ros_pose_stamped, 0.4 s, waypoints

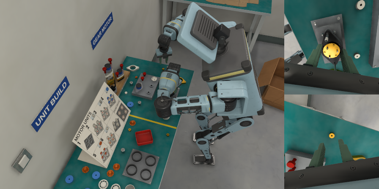R 427 -253 83, 0 0 -100, -95 -31 0, 35. L 348 -13 61, 0 0 -100, 80 -60 0, 47. Base. Camera 364 1060 1395, 11 -60 -79, -99 -13 -4
right_pose: {position: {x: 0.4275, y: -0.2531, z: 0.0835}, orientation: {x: 0.809, y: -0.588, z: 0.001, w: 0.002}}
right_gripper: {position: 0.0345}
left_pose: {position: {x: 0.3480, y: -0.0134, z: 0.0606}, orientation: {x: 0.895, y: 0.446, z: 0.001, w: 0.000}}
left_gripper: {position: 0.0468}
base: {forward: 0.0000, left: 0.0000, turn_left: 0.000}

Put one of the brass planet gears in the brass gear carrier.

left_pose: {position: {x: 0.3552, y: -0.0040, z: 0.1200}, orientation: {x: 0.898, y: 0.441, z: 0.001, w: 0.000}}
left_gripper: {position: 0.0463}
base: {forward: 0.0000, left: 0.0002, turn_left: 0.000}
